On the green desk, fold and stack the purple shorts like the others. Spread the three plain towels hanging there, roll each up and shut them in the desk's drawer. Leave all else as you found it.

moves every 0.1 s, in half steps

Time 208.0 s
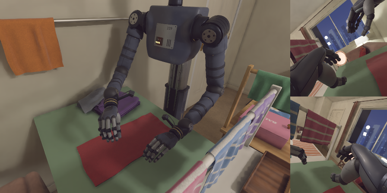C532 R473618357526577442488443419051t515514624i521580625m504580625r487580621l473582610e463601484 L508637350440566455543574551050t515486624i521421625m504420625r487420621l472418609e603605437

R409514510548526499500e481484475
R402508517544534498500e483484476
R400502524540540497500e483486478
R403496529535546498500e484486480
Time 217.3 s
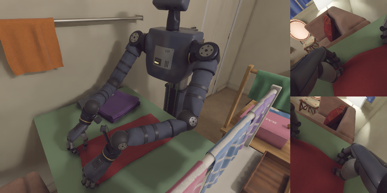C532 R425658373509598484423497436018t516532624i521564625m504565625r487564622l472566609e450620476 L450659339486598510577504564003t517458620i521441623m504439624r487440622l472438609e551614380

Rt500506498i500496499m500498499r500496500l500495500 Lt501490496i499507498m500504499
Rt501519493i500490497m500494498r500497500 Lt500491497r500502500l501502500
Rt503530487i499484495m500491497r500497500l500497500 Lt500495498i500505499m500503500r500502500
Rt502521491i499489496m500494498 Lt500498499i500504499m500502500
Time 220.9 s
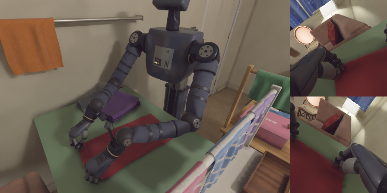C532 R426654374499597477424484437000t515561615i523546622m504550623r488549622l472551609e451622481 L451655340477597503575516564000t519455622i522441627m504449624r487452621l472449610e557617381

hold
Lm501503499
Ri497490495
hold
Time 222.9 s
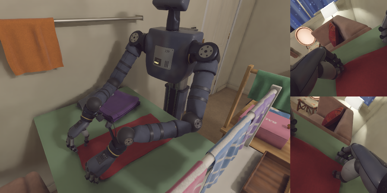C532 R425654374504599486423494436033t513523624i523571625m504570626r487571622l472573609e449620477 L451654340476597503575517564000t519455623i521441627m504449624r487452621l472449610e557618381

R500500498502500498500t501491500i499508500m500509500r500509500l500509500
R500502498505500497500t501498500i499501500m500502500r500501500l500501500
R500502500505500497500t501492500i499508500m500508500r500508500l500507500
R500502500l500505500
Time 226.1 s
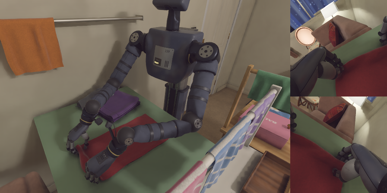C532 R425658374506599489423498436029t516527623i521571625m504572625r487571622l473574609e450620475 L451654340476597503575517564000t519455623i521441627m504449624r487452621l472449610e557618381

Rt499491502i500499500m500499500r500499500l500499500
Rt499499501i500499500m500499500r500495500l500495500
Rt500510498i499496499m500497499
Rt501519496i499492499m500496499
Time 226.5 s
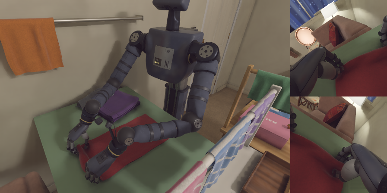C532 R425658374507599490423498436025t516529623i521569624m504570625r487567622l473570609e450620475 L451654340476597503575517564000t519455623i521441627m504449624r487452621l472449610e557618381

Rt501520495i500492499m500495499
Rt502519493i500490497m500494498r500498500l500498500
Rt501511496i500493498m500494499r500497500l500496500
Rt500504499i500495499m500496500r500496500l500496500
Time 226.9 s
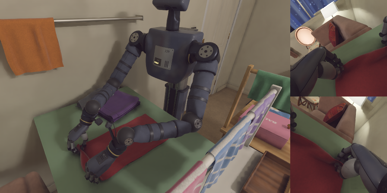C532 R425659374506599489423498436004t517544619i521562623m504564623r487565622l473567609e450620475 L451654340476597503575517564000t519455623i521441627m504449624r487452621l472449610e557618381

Rt500502500i500496500l500497500
Rt500507498i500493499m500497500r500497500l500497500
Rm500496499r500497500l500497500
Rt501513495i499489497m500495499
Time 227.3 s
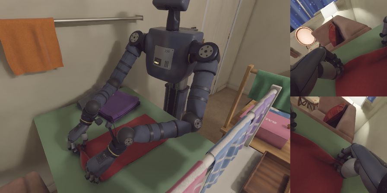C532 R425659374506599489423498436003t517544620i521562625m504562624r487561622l473563609e450620475 L451654340476597503575517564000t519455623i521441627m504449624r487452621l472449610e557618381

Rt501515493i499488496m500494498r500498500l500498500
Rt501513494m500495499r500498500l500498500
Rt501511496i500490497r500498500
Rt500507497i500491497m500497499
Rt500505498i500493498m500497499r500499500l500499500
Rt499501500i500494499m500498500r500499500
Rt500503500
R500502502t500506498i500492498m500497499
R500502502t500507497m500497499r500499500l500499500
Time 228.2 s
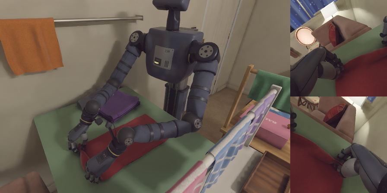C532 R425659374507599489423498436002t517544621i521562625m504561624r487558622l472560609e450620475 L451654340476597503575517564000t519455623i521441627m504449624r487452621l472449610e557618381

R500500502t500508497i499491497m500496499
Rl500499500
Rt500507498
Rt499502499i500494498m501498499r500499500l500499500
Rt499499501i500496499m501499500
hold
R500498500498500502500
R500494500493500505500t499502499i500495498m500498499
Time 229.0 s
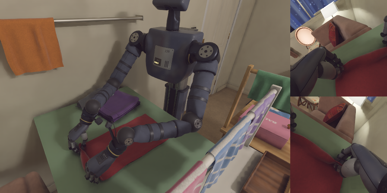C532 R425658374506599489423498436004t516542623i521561625m504560625r487556622l472558609e450620476 L451654340476597503575517564000t519455623i521441627m504449624r487452621l472449610e557618381

R500490498490500506500t499502499i500496499r500499500l500499500
R502486498488500508500i500496499
R502484498488500508500
R502486498488498508500
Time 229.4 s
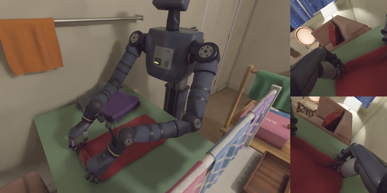C532 R425656374501598481424488437003t516541622i521561625m504559625r487555622l472557609e451622479 L451654340476597503575517564000t519455623i521441627m504449624r487452621l472449610e557618381

R502488498488498508500e496504518
R502494500
hold
R500500500
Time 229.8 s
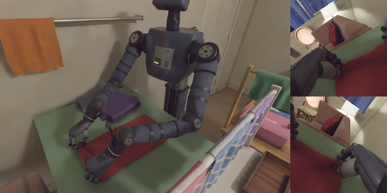C532 R425654373498597476425483437004t516541622i521561625m504559625r487555622l472557609e450622481 L451654340476597503575517564000t519455623i521441627m504449624r487452621l472449610e557618381

hold
R502498502498500502500 L502498500497500503500
R505494505494500507500 L505494505494500509500
R508490508491500512500 L508490508489500512500
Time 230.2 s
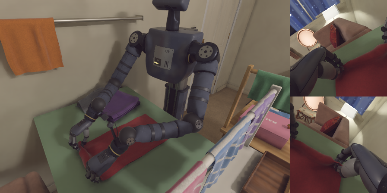C532 R426653374494596473425478437003t516541622i521561625m504559625r487555622l472557609e451623482 L452653341472596499574522563000t519455623i521441627m504449624r487452621l472449610e559619382

R510488509489500514500 L510488509489500514500
R510492509487500513500 L512492511489500514500
R510494509487500513500 L512494511489500514500
R512496509489500514500t500502500 L512496511489500514500
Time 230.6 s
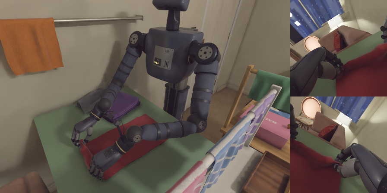C532 R428651376485592464428465440003t516541622i521561625m504559625r488555622l472557609e454626488 L454651342462592491571536560000t519455623i521441627m504449624r487452621l472449610e565623386

R512498509489500514500 L514498511489500514500
R512500511489500514500 L514500511489500514500t498487495i499515495
R512502511489500514500 L514502511489500514500t498488495
R512504511489500514500i500496499 L513502513489500514500l500501500
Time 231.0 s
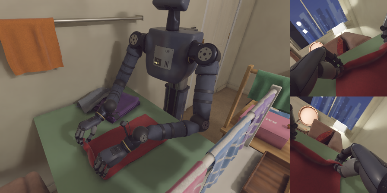C532 R430651377475586456433452444004t516541623i521561625m504559625r488555622l472557609e458629493 L457651345452586483567548557000t519455623i522441627m504449625r487452621l472449610e571627392

R512506511489502514500 L515504514489500514500
R514506511489500514500t500503499 L515508514489500514500r500501500
R514508511487500513500e520510521 L517510514489500514500t498487494i498516494m500504498
R514512511487500513500 L517510514487500513500t498488495i498515495
